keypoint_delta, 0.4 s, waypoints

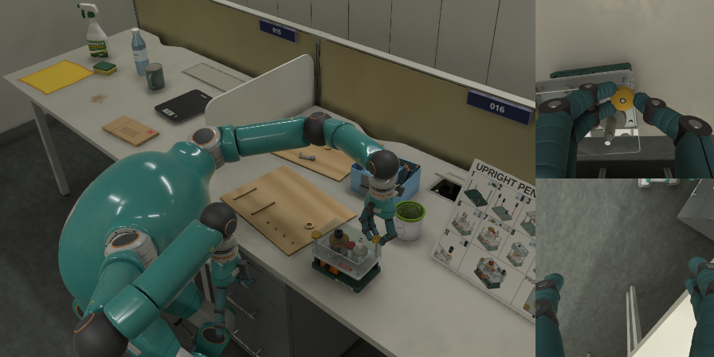R -146 970 874, 0 100 0, 28 0 96, 126, tips 0 -75 146, 12 74 147, -12 74 147. L 213 1065 1163, -2 100 2, 60 3 -80, 16, tips 0 17 145, 12 -16 146, -12 -16 147. Base. Camera 1196, -4 59 81, 100 7 0

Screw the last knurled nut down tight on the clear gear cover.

R500500500 L495500499479500511534501492t500487495i500511496m500512495 B500500500
